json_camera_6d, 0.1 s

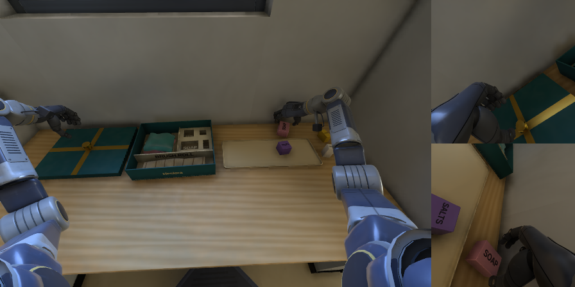R 338 -105 781, 15 31 94, -93 -27 24, 64, tips 15 7 125, 24 87 126, 6 86 126, -10 40 65, -21 39 59. L -547 -57 618, -1 57 82, 4 82 -57, 50, tips 15 -14 124, 21 -79 125, 4 -79 125, -13 -79 122, -27 -82 109. Base. Camera 1414, 0 -67 -74
{"right": {"position": [0.338, -0.105, 0.781], "rotation": [-0.325, 0.912, -0.252, -0.934, -0.266, 0.240], "gripper": 0.064, "thumb": [0.015, 0.007, 0.125], "index": [0.024, 0.087, 0.126], "middle": [0.006, 0.086, 0.126], "ring": [-0.010, 0.040, 0.065], "little": [-0.021, 0.039, 0.059]}, "left": {"position": [-0.547, -0.057, 0.618], "rotation": [0.999, -0.028, 0.029, 0.040, 0.824, -0.565], "gripper": 0.050, "thumb": [0.015, -0.014, 0.124], "index": [0.021, -0.079, 0.125], "middle": [0.004, -0.079, 0.125], "ring": [-0.013, -0.079, 0.122], "little": [-0.027, -0.082, 0.109]}, "base": [0.000, 0.000, 0.000]}

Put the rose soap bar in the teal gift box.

{"right": {"position": [0.337, -0.093, 0.792], "rotation": [-0.320, 0.912, -0.255, -0.936, -0.263, 0.235], "gripper": 0.062, "thumb": [0.015, 0.008, 0.125], "index": [0.024, 0.086, 0.126], "middle": [0.006, 0.085, 0.125], "ring": [-0.010, 0.040, 0.066], "little": [-0.021, 0.039, 0.060]}, "left": {"position": [-0.547, -0.057, 0.618], "rotation": [0.999, -0.029, 0.029, 0.040, 0.824, -0.566], "gripper": 0.050, "thumb": [0.015, -0.014, 0.124], "index": [0.021, -0.079, 0.125], "middle": [0.004, -0.080, 0.125], "ring": [-0.013, -0.080, 0.122], "little": [-0.027, -0.082, 0.109]}, "base": [0.000, 0.000, 0.000]}
